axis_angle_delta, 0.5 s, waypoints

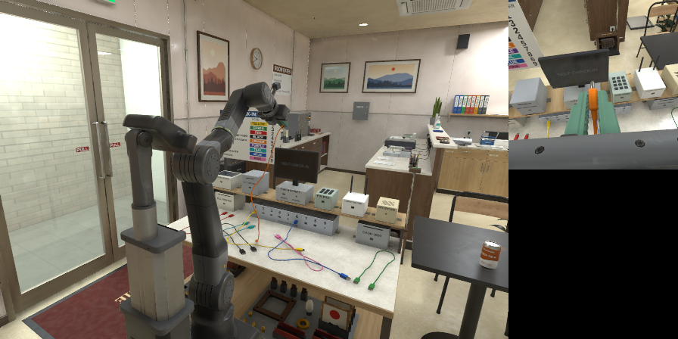R 503 -23 564, 87 -4 -49, -5 -100 0, 11. Base. Camera -555 -516 656, 83 50 -24, 51 -86 2

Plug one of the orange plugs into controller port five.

position: 1.0 -7.9 -18.6; rotation: 0.08 0.85 -0.53 14.7; gripper: 0.0
base: 0.0 0.0 0.0
